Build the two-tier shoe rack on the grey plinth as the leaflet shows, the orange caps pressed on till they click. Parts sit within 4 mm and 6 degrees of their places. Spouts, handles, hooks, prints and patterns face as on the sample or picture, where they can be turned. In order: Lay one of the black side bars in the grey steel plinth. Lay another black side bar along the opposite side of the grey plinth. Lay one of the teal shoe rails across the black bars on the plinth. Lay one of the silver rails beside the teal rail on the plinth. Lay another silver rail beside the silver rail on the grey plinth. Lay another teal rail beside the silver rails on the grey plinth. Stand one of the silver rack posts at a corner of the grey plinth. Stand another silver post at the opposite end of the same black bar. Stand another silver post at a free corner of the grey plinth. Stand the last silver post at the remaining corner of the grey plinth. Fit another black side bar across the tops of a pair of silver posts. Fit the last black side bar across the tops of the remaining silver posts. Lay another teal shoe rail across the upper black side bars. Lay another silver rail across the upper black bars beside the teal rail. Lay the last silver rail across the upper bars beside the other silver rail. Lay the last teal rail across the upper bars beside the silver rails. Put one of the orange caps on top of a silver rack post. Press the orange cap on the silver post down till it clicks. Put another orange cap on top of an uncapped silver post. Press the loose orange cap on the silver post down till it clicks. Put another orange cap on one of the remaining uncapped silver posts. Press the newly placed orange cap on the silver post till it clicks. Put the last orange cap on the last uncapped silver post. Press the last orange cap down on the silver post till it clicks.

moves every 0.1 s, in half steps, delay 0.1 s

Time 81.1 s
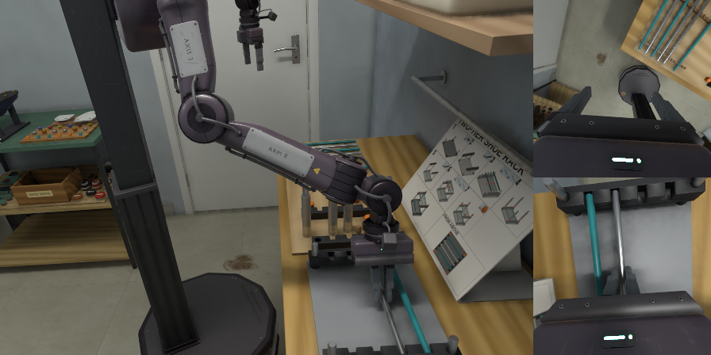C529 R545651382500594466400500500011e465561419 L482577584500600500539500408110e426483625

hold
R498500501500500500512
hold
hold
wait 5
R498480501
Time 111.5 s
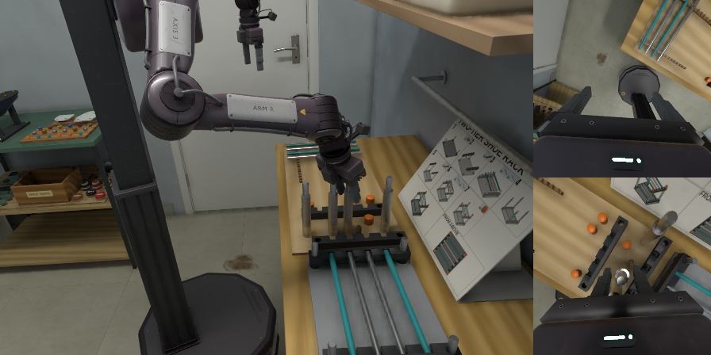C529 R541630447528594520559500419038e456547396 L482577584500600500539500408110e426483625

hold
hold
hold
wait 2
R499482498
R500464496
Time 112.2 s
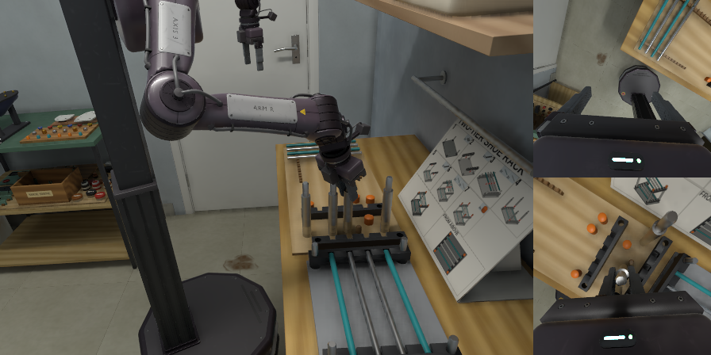C529 R541628447528594520559500419022e456547396 L482578584500600500539500408110e426483625

R501448483
R506440466500502500500
R513454436500506500500
R521476411500512500500
R526486399500518500500
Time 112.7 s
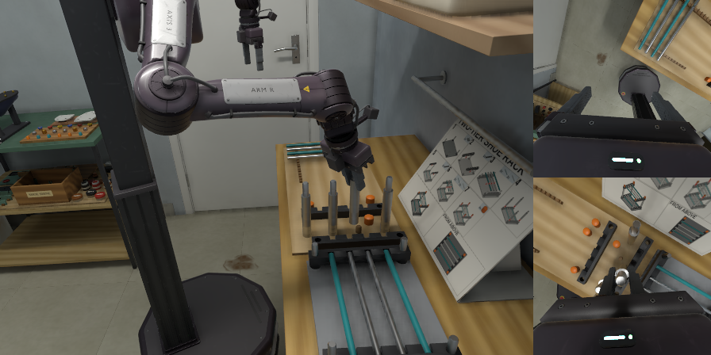C529 R545616434529594519555500416022e455541391 L482578584500600500539500408110e426483625

R526488399500522500500
R526488399500526500500
R526486399498528501500
R526486399498530501500
R527488400499532498500
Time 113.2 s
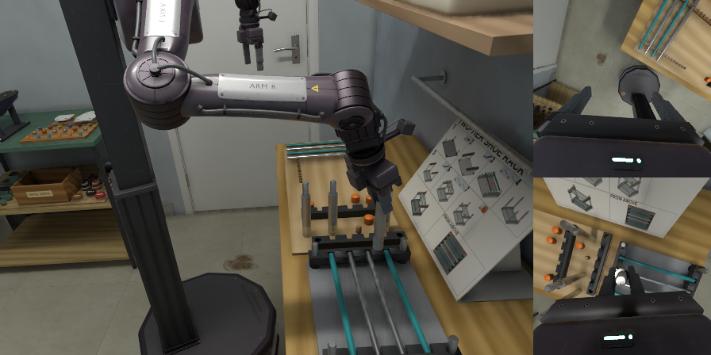C529 R552613405532594511532500405022e456538388 L482577584500600500539500408110e426483625

R526488399499532498500
R524486400498530501500
R524486400498530501500
R524486400499528498500
R522488401499522498500
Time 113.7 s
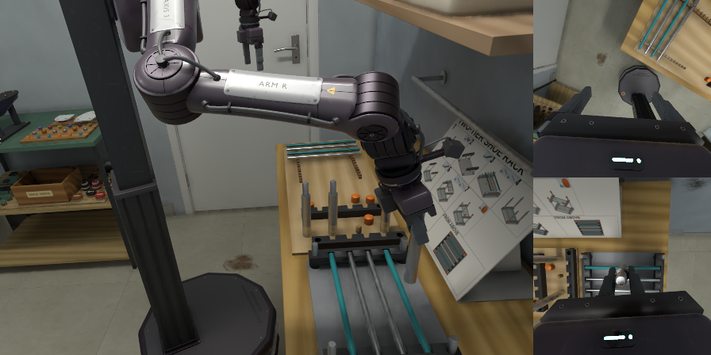C529 R560610376534594501503500400022e462535386 L482577584500600500539500408110e426483625

R522488401499518498500
R523490405498512501500
R522496415498508501500
R514504441
R504512467
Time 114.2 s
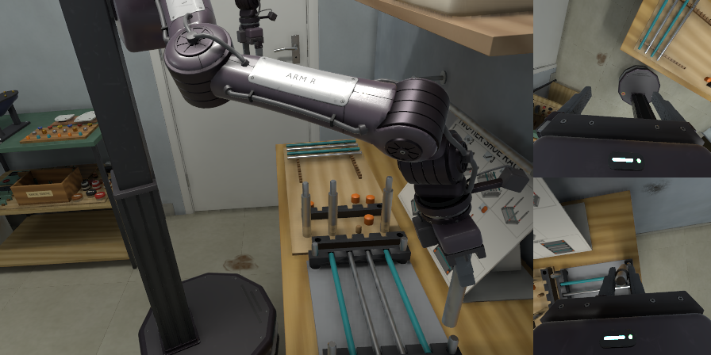C529 R566610352534594498493500400022e476528384 L482577584500600500539500408110e426483625

R498510489
hold
hold
hold
R496504500
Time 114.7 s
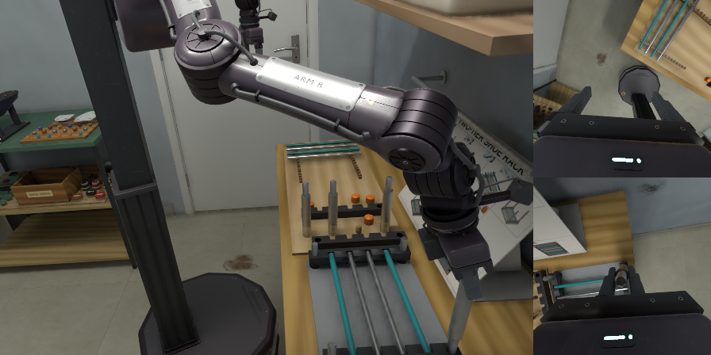C529 R566611351534594497493500400022e477528384 L482577584500600500539500408110e426483625

R496512500502500499500
R497516502
R497520502
R497530502
R494546501
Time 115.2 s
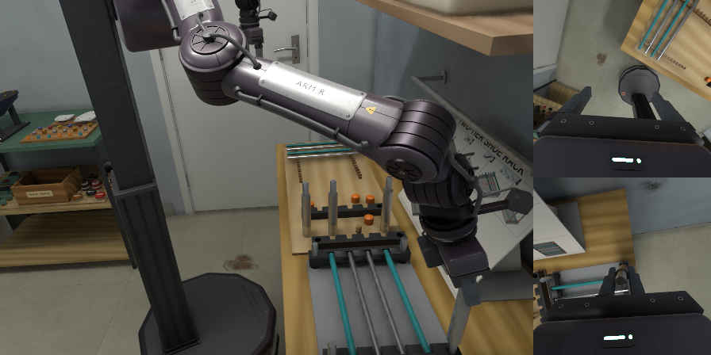C529 R567615351535594498493500400022e479529386 L482577585500600500539500408110e426483625

R491554501
R487556501
R488544500
R488532500
hold
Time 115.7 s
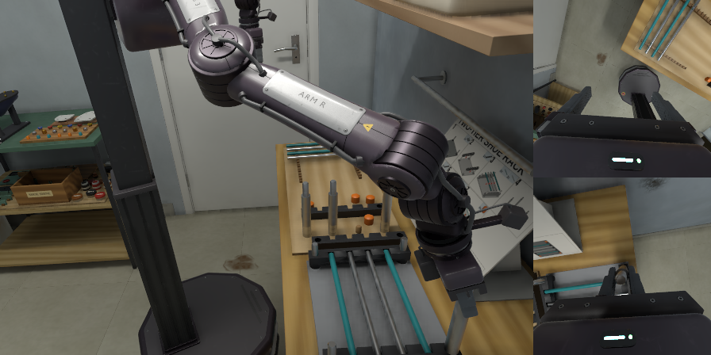C529 R567621351536593497493500400022e482531388 L482578585500600500539500408110e426483625

hold
R492512502500500500500
R497502502499500498517
R497500502
hold
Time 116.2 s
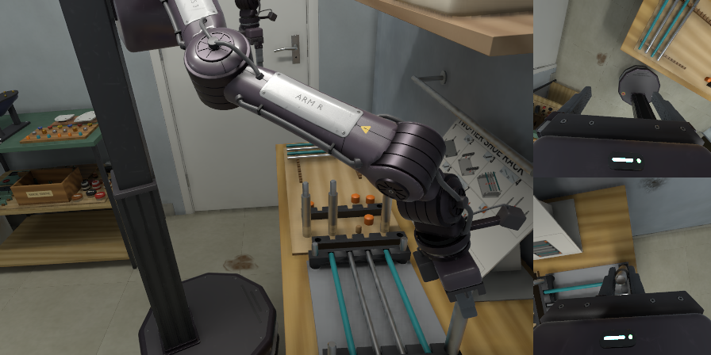C529 R567621351537593497493500400024e479532387 L482577584500600500539500408110e426484625

hold
hold
R497494502
hold
hold
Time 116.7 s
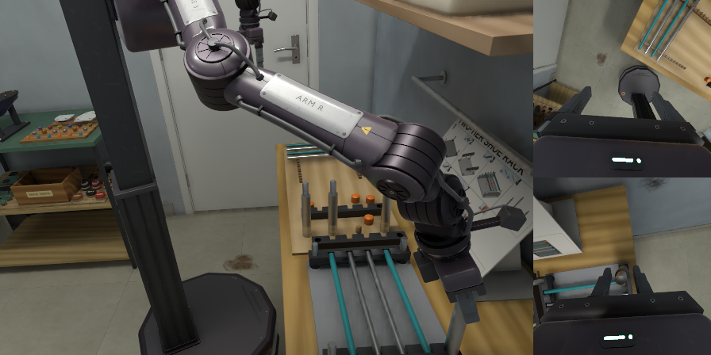C529 R567621351537593497493500400039e479532387 L482577584500600500539500408110e426483625

hold
R497482502
R490466503
R457472509501500502500
R423488520504498502500
R408500536503496501500
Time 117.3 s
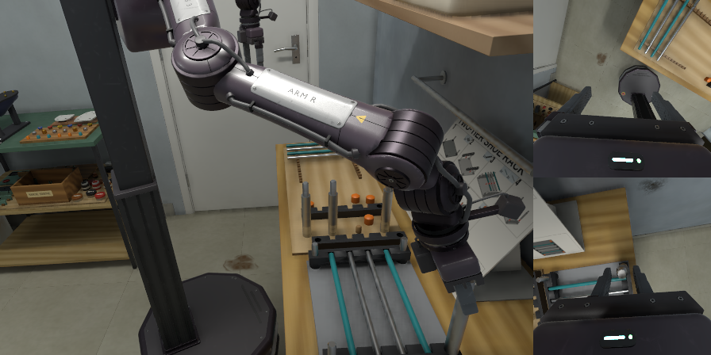C529 R561616352536593498493500400039e468531384 L482578584500600500539500408110e426483625

R413502557503492498500
R432500578503488498500
R453494593503484498500
R470490602503482498500
R478488604502480496500
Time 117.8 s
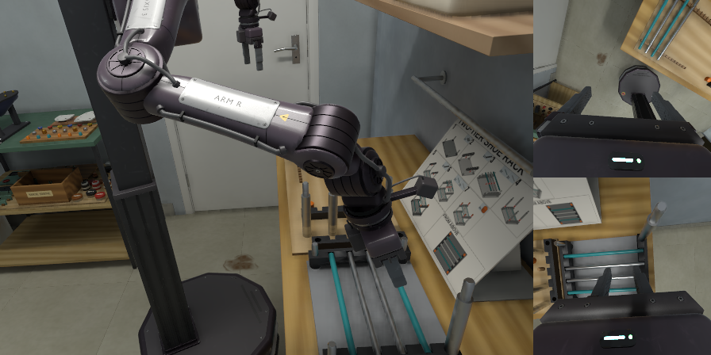C529 R543616369537593503502503400039e448534386 L482577584500600500539500408110e426483625

R481486605504480495500
R481484605504478495500
R481484605503476493500
R480486607503476493500
R479488606503476493500
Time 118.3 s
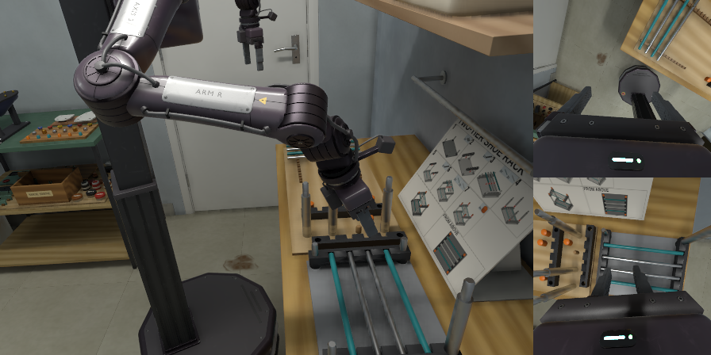C529 R538612401539591515525505403039e435537391 L482577584500600500539500408110e426483625

R479490606503474493500
R479492606503474493500
R481494605502474492500
R483498601499474494500
R486500594497476495500
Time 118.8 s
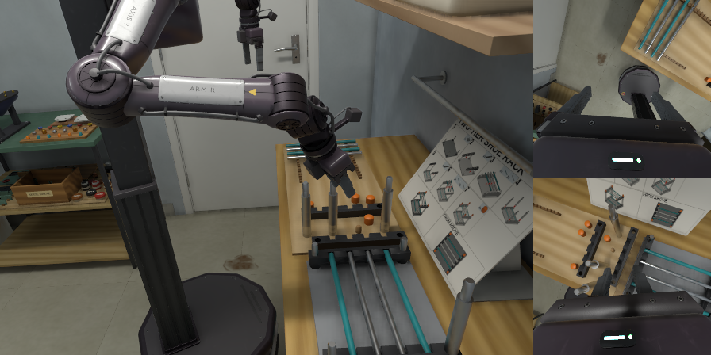C529 R532610431540588526548504412039e432539395 L482577584500600500539500408110e426483625

R492502572495482496500
R495504547496488498500
R497502523
hold
hold
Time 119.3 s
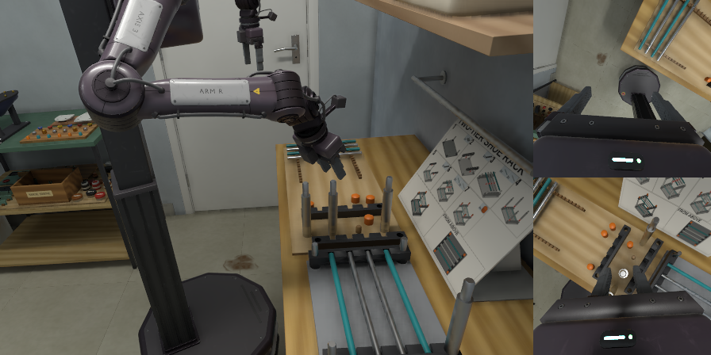C529 R531611445539588527559500419039e434541396 L482578585500600500539500408110e426483625

hold
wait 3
R499500498
hold
hold
R499510498
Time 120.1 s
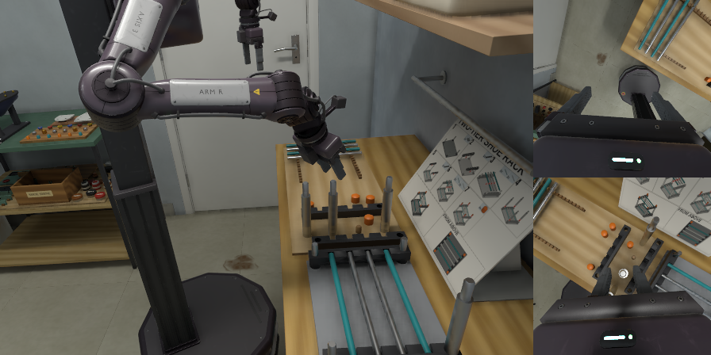C529 R531611445539588528558500419039e434541396 L482578584500600500539500408110e426483625

R500524500
R500540500
R499554498
R497558499
R497552499
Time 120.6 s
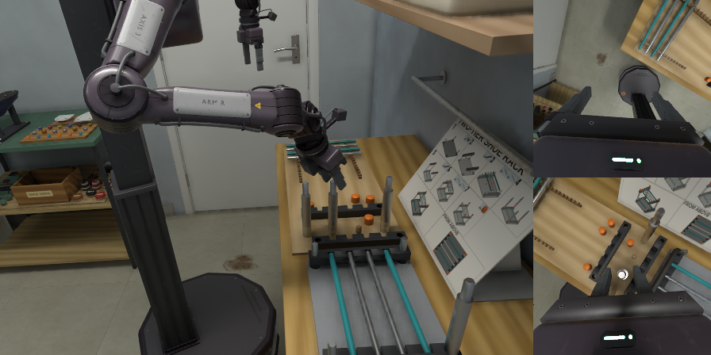C529 R531622445538588528558500419039e435544398 L482578584500600500539500408110e426483625

R497538499
R497526499
R499512498499500498500
hold
hold
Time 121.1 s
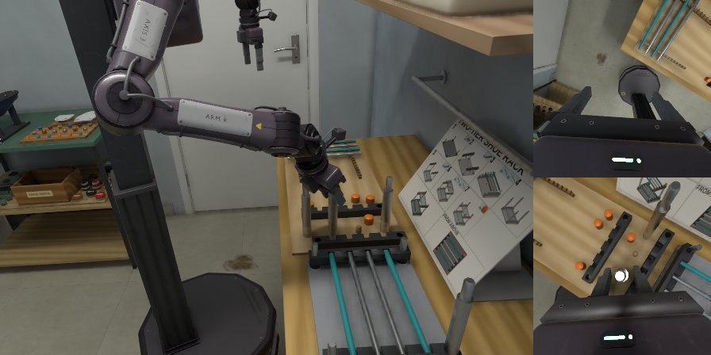C529 R532630445539588527559499419039e435546400 L482577584500600500539500408110e426483625

R497498499500500500477
hold
hold
hold
hold
hold
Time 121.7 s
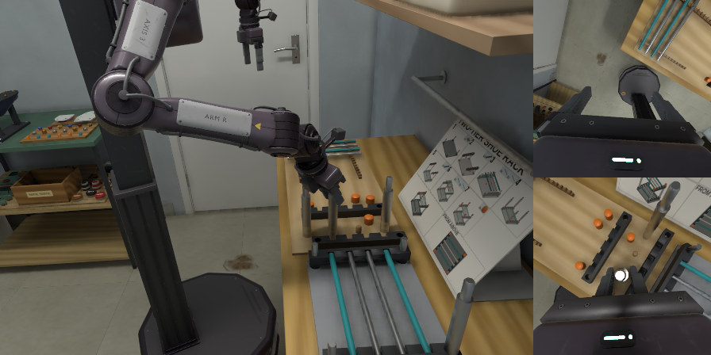C529 R531630445539588527559499419022e435546400 L482578584500600500539500408110e426483625

hold
hold
R498482501
R498462497
R494446478
R490440452500502500500
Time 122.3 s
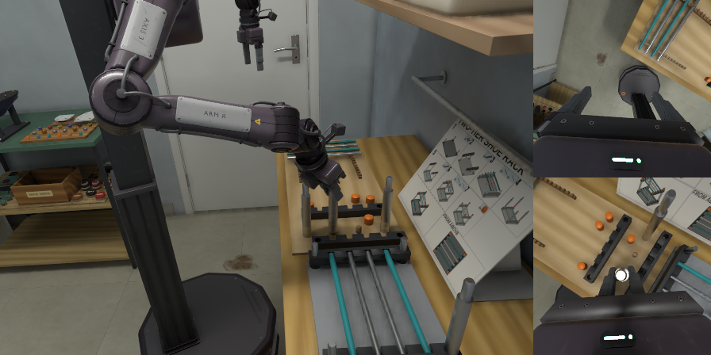C529 R531624444539588527559499419022e434543398 L482578584500600500539500408110e426483625

R485454423500510500500
R483476401500516500500
R482486392500522500500
R483486389500528500500e462486511
R483486389500532500500e462504530
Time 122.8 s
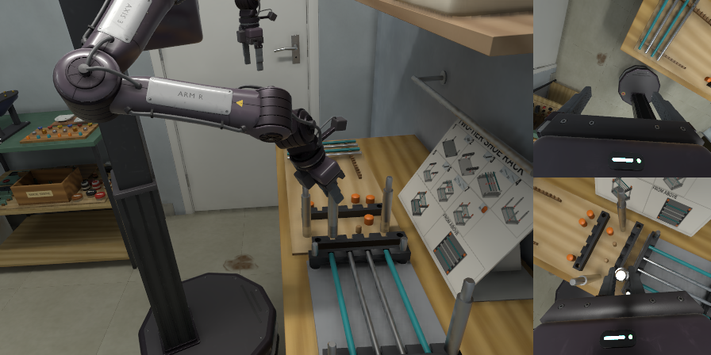C529 R527615419542588522546499411022e424535396 L482577584500600500539500408110e426483625

R484486391499532498500e469520542
R483488389500534500500e479516531
R481488390500536500500e488504514
R482486387500534500500e496512516
R480488388500532500500e503514512
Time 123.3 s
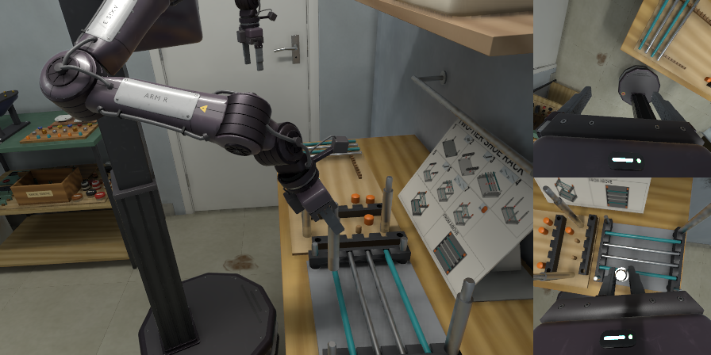C529 R523611388547588507516500401022e419538403 L482577584500600500539500408110e426483625

R481488390500528500500
R481488390498522501500
R482490395498516501500
R482496404499510498500
R486506434
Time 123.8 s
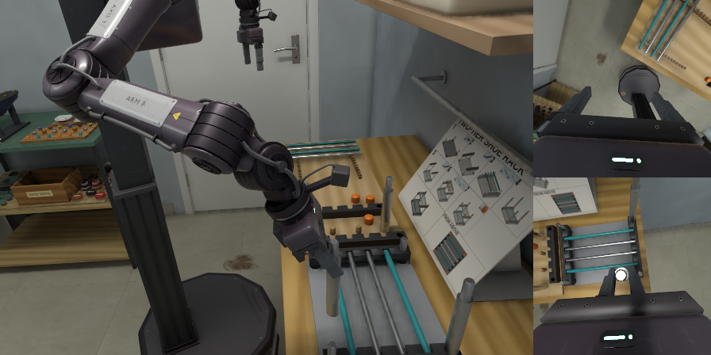C529 R519609361548588497495500400022e421537399 L482577584500600500539500408110e426483625

R490514464
R496510486
hold
hold
R497498502500502500500
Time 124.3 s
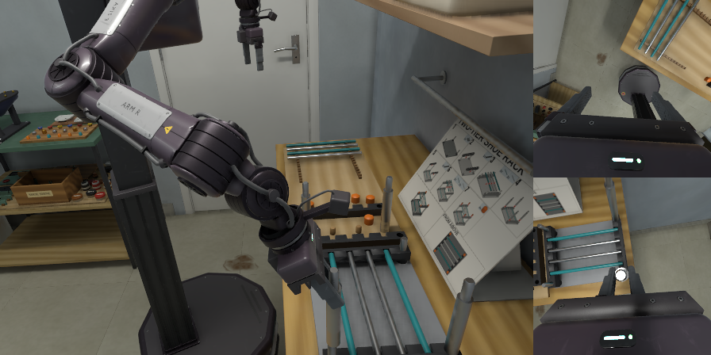C529 R517611351548588496493500400022e424536396 L482577584500600500539500408110e426483625

hold
hold
hold
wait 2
R497496502
hold
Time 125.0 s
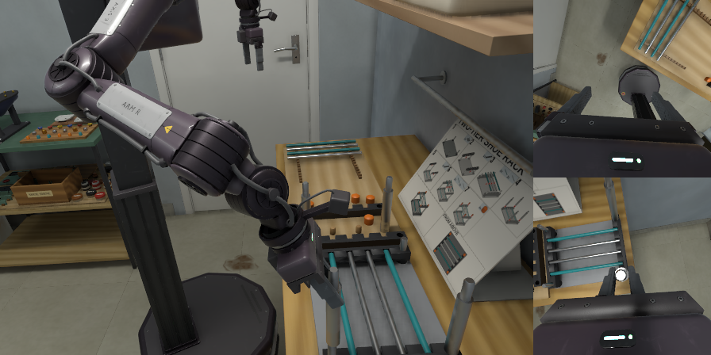C529 R517611351548588496492500400022e424536396 L482577584500600500539500408110e426483625

hold
hold
R498506501
R497512502498498501500
R497516502
R496520500
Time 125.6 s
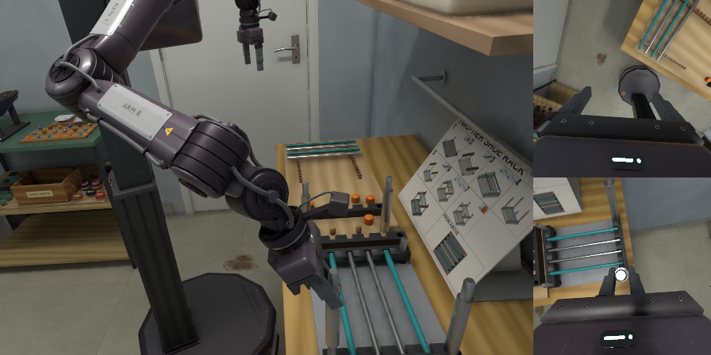C529 R517613351548588496493499400022e425536397 L482577584500600500539500408110e426483625

R497528499
R496540500
R495550499501502502500
R492552498
R492542498
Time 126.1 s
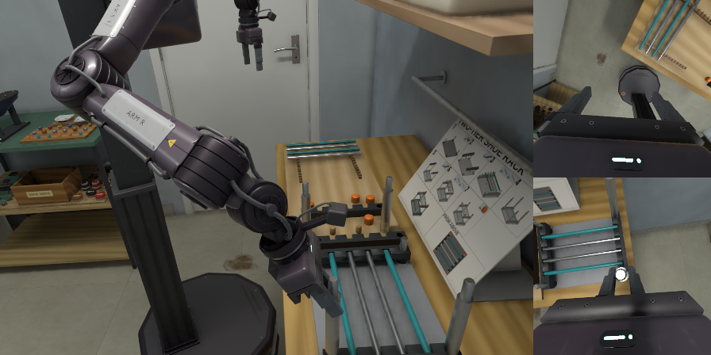C529 R517618351549587495493498400022e426538397 L481578585500600500539500408110e426483625

hold
hold
hold
R495510499501500502500
R497502499500500500517
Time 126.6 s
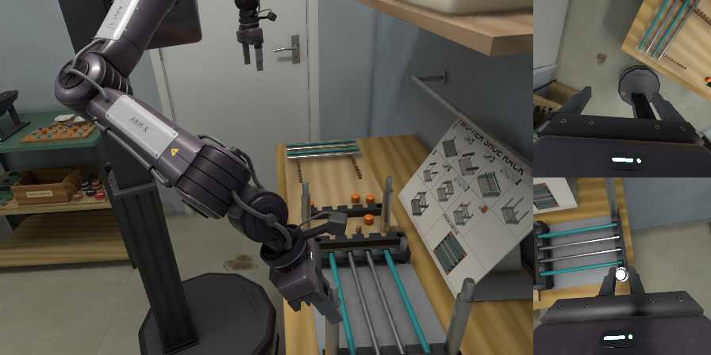C529 R517620351549587495493499400022e427539397 L482578585500600500539500408110e426483625

R497500499
hold
hold
hold
hold
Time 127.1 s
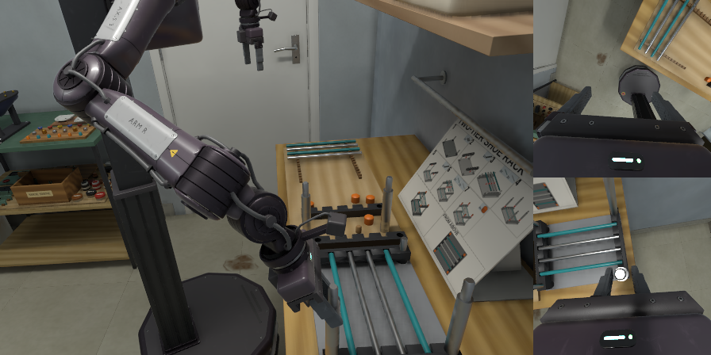C529 R517620351549587495493499400039e426539398 L482577584500600500539500408110e426483625

R498498501
hold
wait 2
R498492501
R498456501
R497420499
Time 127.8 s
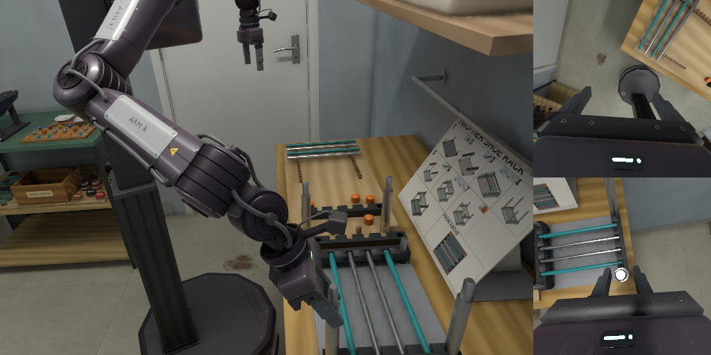C529 R517616351549587495493499400039e425537398 L482577584500600500539500408110e426483625

R497420502
R498440501e495494499
R498468501e501504502
Re503504501
hold
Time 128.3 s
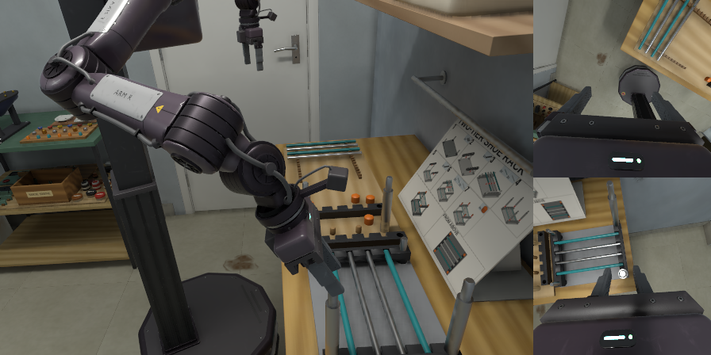C529 R517603351549587495493499400039e423535397 L482578584500600500539500408110e426483625

R499500498500500500461
hold
hold
R497498502
hold
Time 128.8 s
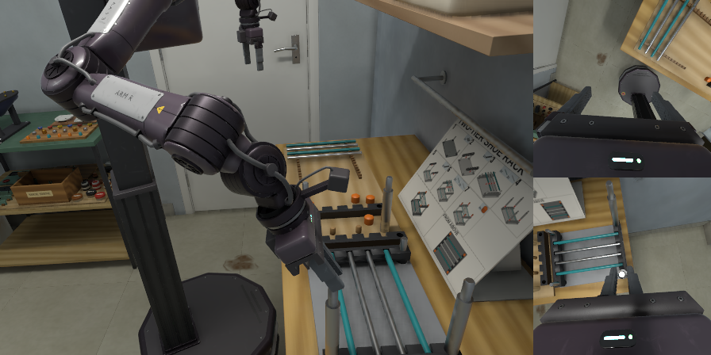C529 R517603351549587495493499400003e423535397 L482577584500600500539500408110e426483625

hold
R498500501
R498508501
R498518501
R496526500
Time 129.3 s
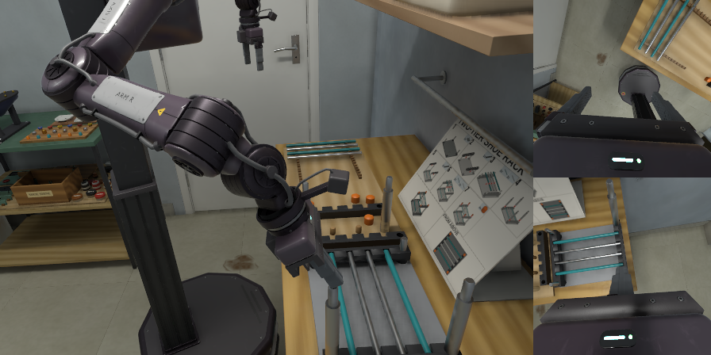C529 R517605351549587495493499400000e423536397 L482577584500600500539500408110e426483625

R491532501
R487544501
R489548497
R489548497
R490548499
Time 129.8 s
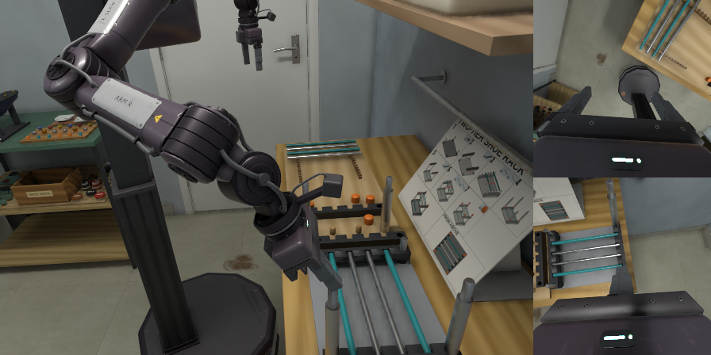C529 R517606351552585494493497400000e423536398 L481578586500600499539499408110e427483625

hold
hold
hold
R495532499
R497518499
R498512501
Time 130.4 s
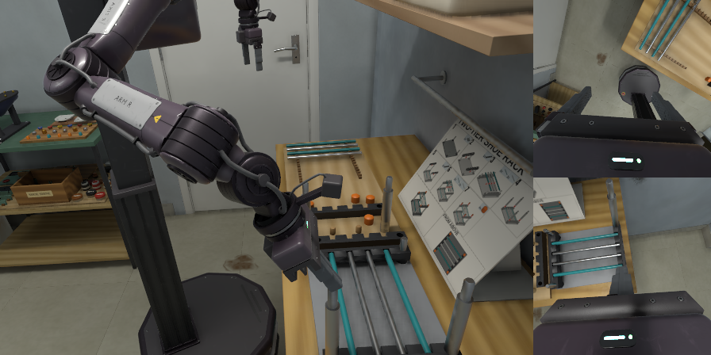C529 R517606351551586495493498400000e423536397 L482578585500600500539500408110e427483625

R500506500
R498496501
R499486503
R503478510
R507476519
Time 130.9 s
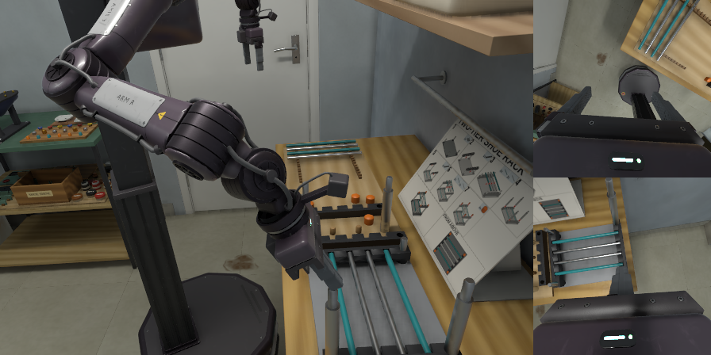C529 R517605351549587495493499400000e423536397 L482577584500600500539500408110e426484625

R519486544
R532498569501498502500
R541504585
R543506588500498504539
R543508588500498504500
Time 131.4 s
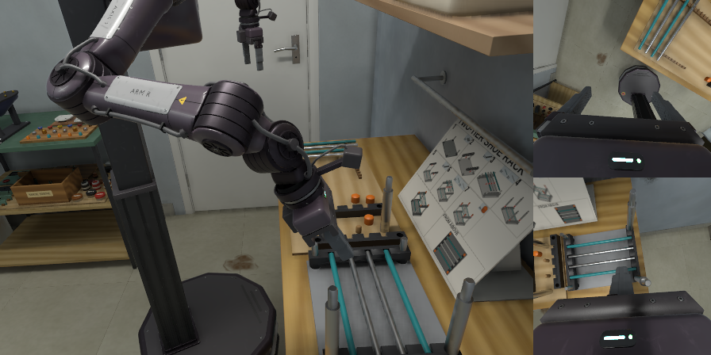C529 R526603368548588496494499400000e424540400 L482577584500600500539500408110e426483625

R543508588500498504500
R543510588501498506500
R543510588501496506500
R541508589501496506500
R541508589501498506500
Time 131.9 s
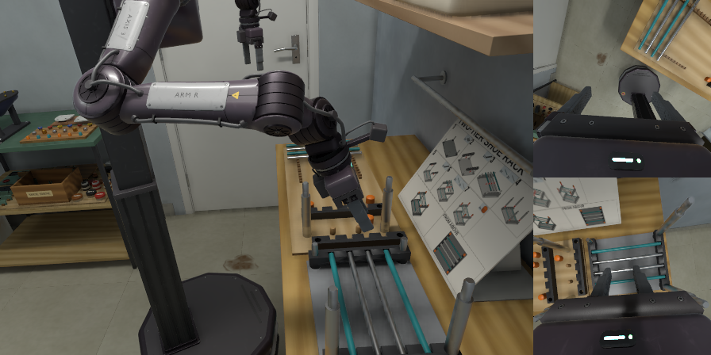C529 R538605393542591497496499400039e435546400 L482577584500600500539500408110e426483625

R543508588501498506500
R541508589501496506500
R542508587501496506500
R542510587501498506500
R543508588500498504500
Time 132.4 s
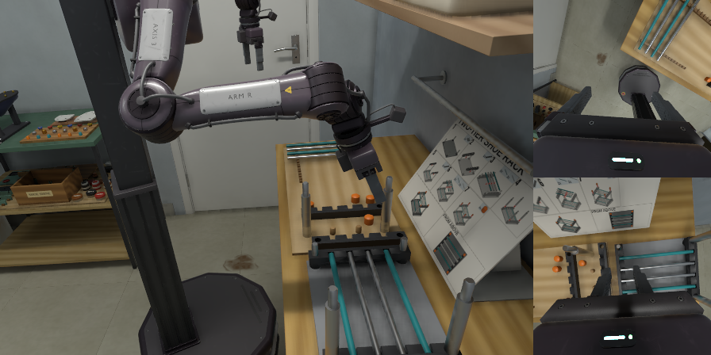C529 R551608418537593499498500400039e453552403 L482577584500600500539500408110e426483625

R541508589
R540508583501498502500
R536508576
R528506558
R515506537500500500500
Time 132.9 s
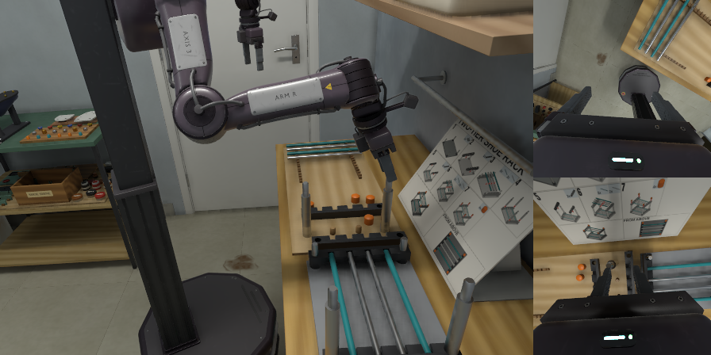C529 R563611441534594500500500400039e468557412 L482578584500600500539500408110e426483625

R506504518
hold
hold
hold
hold
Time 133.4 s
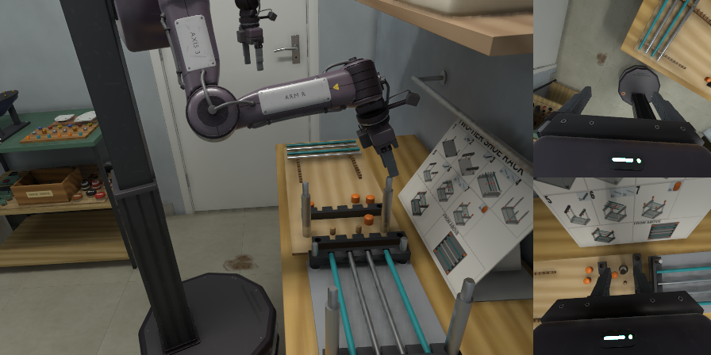C529 R564612444534594500500500400039e469558413 L482577584500600500539500408110e426483625

hold
R498500497
hold
hold
hold
R498508501
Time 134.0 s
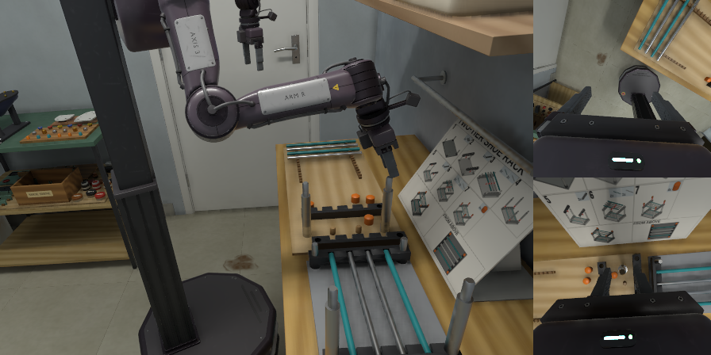C529 R564612444534594500500500400039e469557413 L482577584500600500539500408110e426483625

R500522500
R499540498
R499552498
R497554499
R497550499
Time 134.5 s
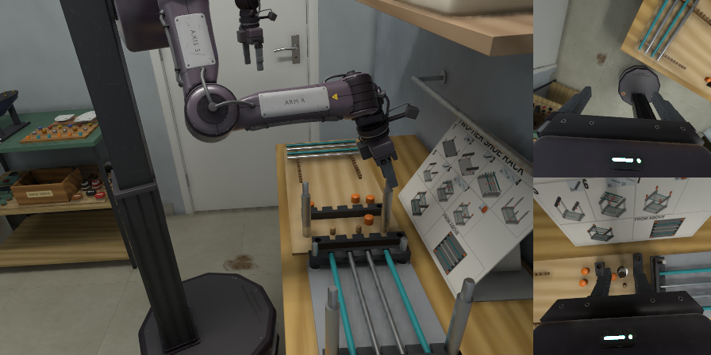C529 R565622444534594499500499400039e469556409 L482577584500600500539500408110e426483625

R496538498
R496524498
R497512499
hold
hold
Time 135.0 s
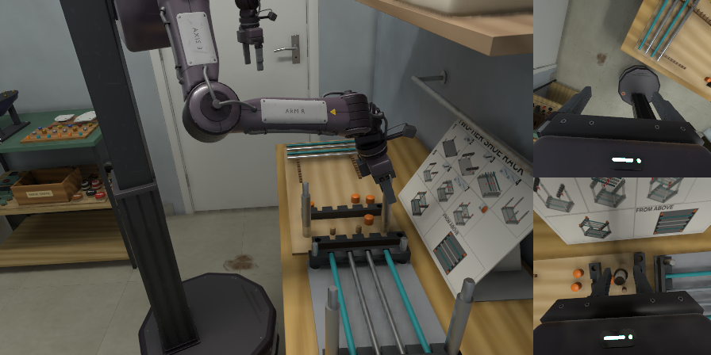C529 R564630443534594500500500400039e469555408 L482577584500600500539500408110e426483625

R499498498500500500476
hold
R498498501
hold
hold
hold
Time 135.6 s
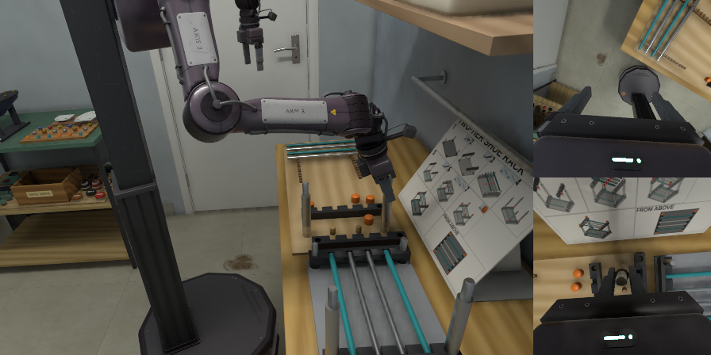C529 R565630443534594499500499400022e469555408 L482578584500600500539500408110e426483625

hold
hold
R497480499
R498460497
R499442482
R499430463
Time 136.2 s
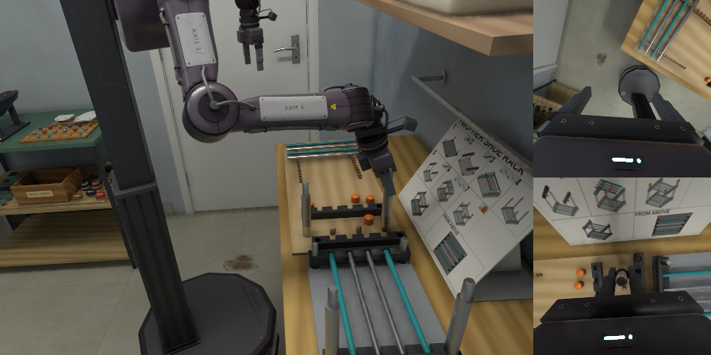C529 R565622442534594500500500400022e468555409 L482578584500600500539500408110e426483625

R502434436
R505450414e508486482
R506464404
R505476406
R502496433
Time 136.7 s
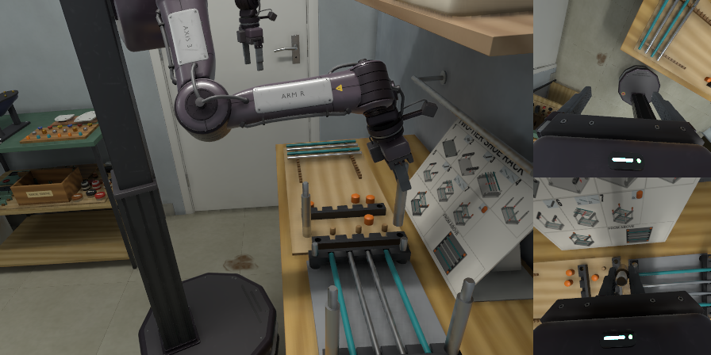C529 R566610420534594500500500400022e468552403 L482577584500600500539500408110e426483625

R502510464
R501510486
hold
hold
hold
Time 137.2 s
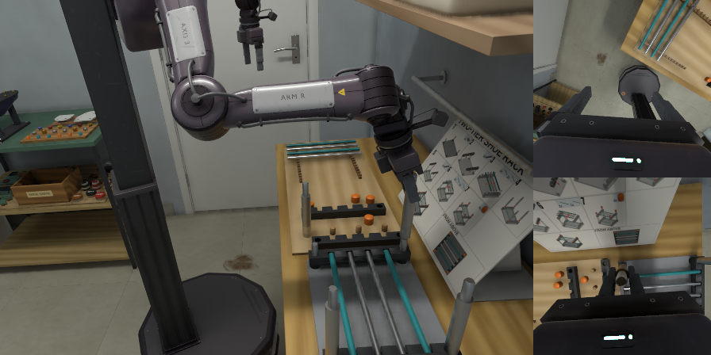C529 R567611415534594500500500400022e467551402 L482578584500600500539500408110e426483625

R496498500
hold
R498502501
R497508502
R497514502
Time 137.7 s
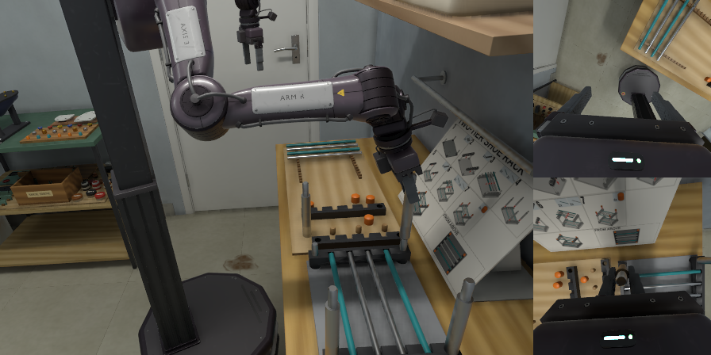C529 R566612415534594500500500400021e467551402 L482577584500600500539500408110e426483625

R498518501
R497524499
R497536499
R495548499
R493552497
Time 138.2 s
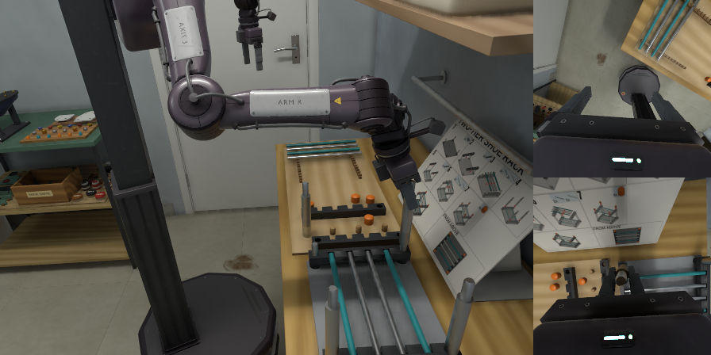C529 R567618415535594499500499400021e466551402 L481577585500600500539500408110e426483625

R493546497
hold
hold
R492520498499500503500
hold
hold
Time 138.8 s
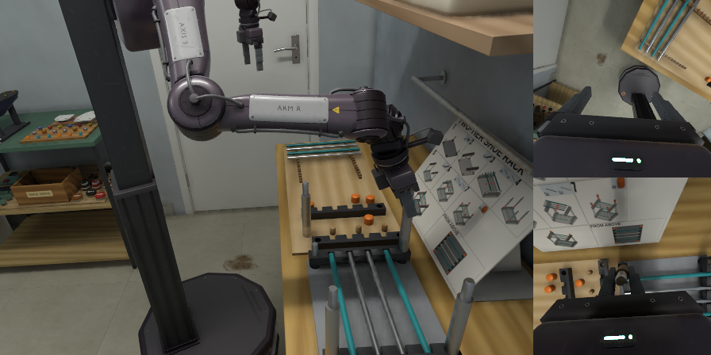C529 R567621415535594499500499400021e466551402 L482578585500600500539500408110e426483625

R495510499
R497502499500500500518
R497500499
hold
hold
